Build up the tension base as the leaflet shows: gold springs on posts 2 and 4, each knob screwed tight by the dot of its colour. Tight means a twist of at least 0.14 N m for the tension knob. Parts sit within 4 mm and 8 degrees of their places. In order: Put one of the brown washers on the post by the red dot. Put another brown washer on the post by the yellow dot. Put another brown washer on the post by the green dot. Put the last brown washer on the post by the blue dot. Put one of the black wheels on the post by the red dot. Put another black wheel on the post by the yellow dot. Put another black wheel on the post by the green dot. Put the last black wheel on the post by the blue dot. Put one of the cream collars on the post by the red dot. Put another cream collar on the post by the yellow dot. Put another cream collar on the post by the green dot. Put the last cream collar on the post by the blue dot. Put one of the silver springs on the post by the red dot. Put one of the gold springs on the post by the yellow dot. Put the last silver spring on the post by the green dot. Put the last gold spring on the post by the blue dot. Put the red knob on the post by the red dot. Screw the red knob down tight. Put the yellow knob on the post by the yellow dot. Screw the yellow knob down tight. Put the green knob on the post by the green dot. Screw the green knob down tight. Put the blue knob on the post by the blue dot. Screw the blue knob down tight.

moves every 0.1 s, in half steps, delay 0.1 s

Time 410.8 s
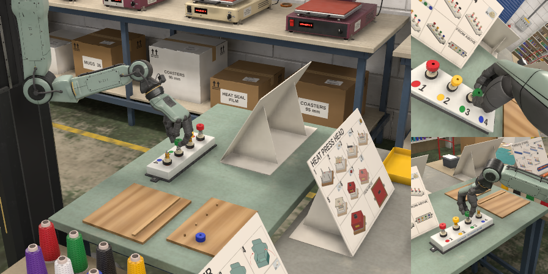C526 R472724706500600500581500441019t520538648i531576650m508576649r487552567e360679720

R502500501502566501500
R502500501501572503500
R502500501501578503500
R502500501501584503500
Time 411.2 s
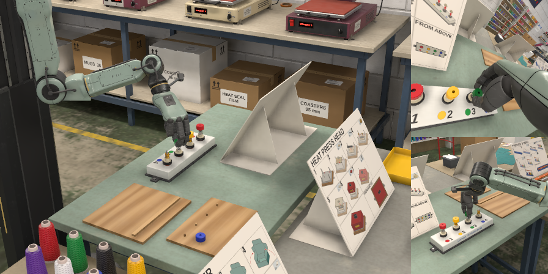C526 R472724706501600500542500409019t520538648i531576650m508576649r487552567e371679721

R502498501501568503500
R502498501501534503500
R500498500
hold
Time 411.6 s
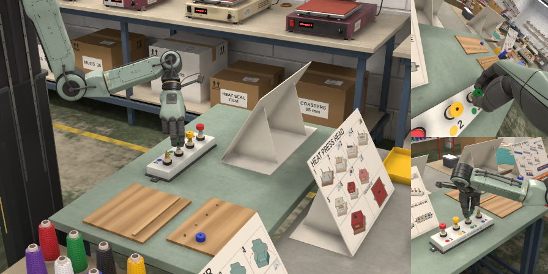C526 R472724706501600500496500400019t519538648i531576650m508576649r487552567e384678723

hold
R500500500t501506499i499496499m500498499
R500500500500498500500t499500500i500499500m500500501
R500500500500496500500t500499500i500501500m500501500
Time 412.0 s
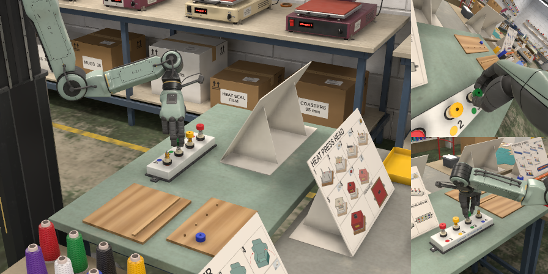C526 R472724706500600500496500400019t519538648i531576650m508576649r487552567e385678723

R499500502500496500500i500501500
R500500500500496500500t500499500i500501500m500501500
R500500500500490500500i500501500m500501500
R498500499500462500500t500496500i500504500m500504500
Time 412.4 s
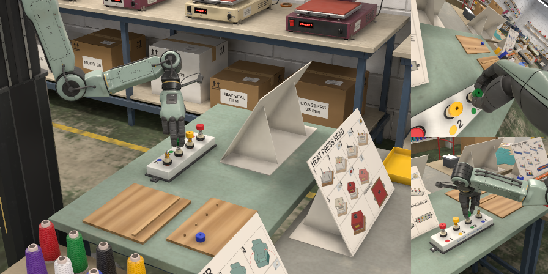C526 R472723706500600500499500400023t519536649i531578650m508577650r487552567e384678723

R498500499500434500500t500497500i500503500m500504500
R496500500500424500500
R496500498500422500500t500499500r500498505
R498500499501428498500r500496508
